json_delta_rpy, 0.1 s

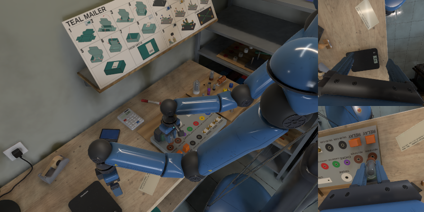R 475 149 950, 0 0 -100, 17 99 0, 28. L 501 495 1046, 0 0 -100, -86 50 0, 94. Base. Camera 85 670 1880, 44 -52 -73, -80 -59 -7

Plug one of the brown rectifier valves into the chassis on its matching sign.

{"right": {"position": {"x": 0.1, "y": 0.3, "z": -4.6}, "grip": 0.00}}
